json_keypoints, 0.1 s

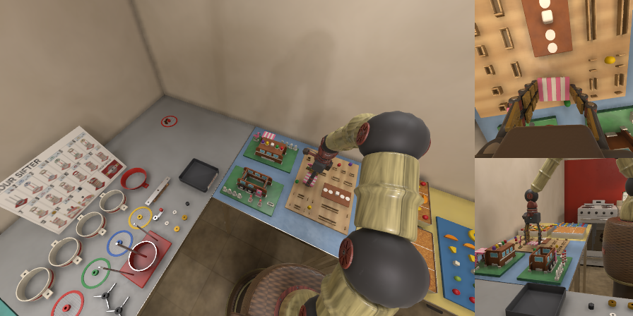R 627 -64 57, 0 0 -100, -93 38 0, 70. Base. Camera 53 205 935, 57 12 -81, 21 -98 0
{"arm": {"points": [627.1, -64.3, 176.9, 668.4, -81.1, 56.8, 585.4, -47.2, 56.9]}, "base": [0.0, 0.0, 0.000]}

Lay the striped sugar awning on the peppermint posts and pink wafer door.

{"arm": {"points": [613.2, -42.0, 203.8, 655.5, -52.4, 83.7, 570.3, -31.3, 83.9]}, "base": [0.1, 0.0, 0.000]}
